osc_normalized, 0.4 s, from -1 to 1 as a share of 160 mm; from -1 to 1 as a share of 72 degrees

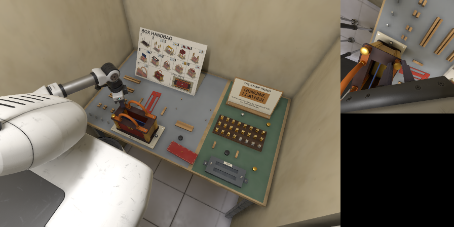R 581 233 145, 0 0 -100, 77 64 0, 25. Base. Camera 142 -304 1007, 47 27 -84, 44 -89 -4

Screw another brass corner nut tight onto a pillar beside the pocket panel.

[0.002, 0.000, -0.001, 0.001, -0.001, -0.404, 1.00, 0.000, 0.000, 0.000]
